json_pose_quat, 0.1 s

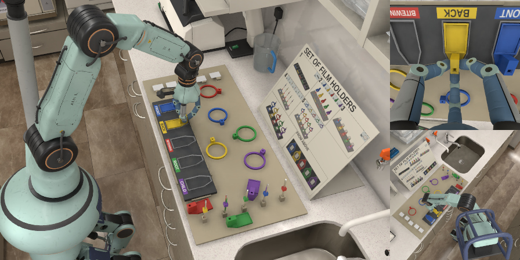R 399 116 49, -8 -5 -100, 49 87 -9, 11, tips 0 -14 147, 13 7 146, -10 5 146. Base. Camera 145 -868 1086, 19 65 -74, 96 -29 -1
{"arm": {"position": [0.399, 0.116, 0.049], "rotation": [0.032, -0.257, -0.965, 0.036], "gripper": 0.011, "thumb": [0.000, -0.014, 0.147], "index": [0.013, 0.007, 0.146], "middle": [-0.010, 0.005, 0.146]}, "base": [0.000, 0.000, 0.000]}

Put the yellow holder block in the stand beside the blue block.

{"arm": {"gripper": 0.000, "thumb": [0.000, -0.013, 0.147], "index": [0.012, 0.006, 0.146], "middle": [-0.009, 0.005, 0.146]}}
